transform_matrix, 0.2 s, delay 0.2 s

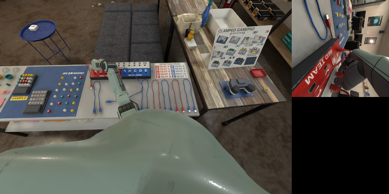R 675 516 58, 74 20 -64, -25 97 2, 10, tips 21 35 149, 21 76 150, 8 52 88, -13 49 80. Base. Camera 92 14 786, 46 11 -88, 23 -97 0
matrix: -0.624 -0.246 0.742 0.675 -0.142 0.969 0.201 0.516 -0.768 0.020 -0.640 0.058; gripper: 0.010; thumb: 0.021 0.035 0.149; index: 0.021 0.076 0.150; middle: 0.008 0.052 0.088; ring: -0.013 0.049 0.080
base: 0.000 0.000 0.000

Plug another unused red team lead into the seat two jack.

matrix: -0.554 -0.255 0.793 0.679 -0.152 0.967 0.204 0.518 -0.818 -0.007 -0.575 0.082; gripper: 0.009; thumb: 0.020 0.037 0.149; middle: 0.008 0.053 0.089
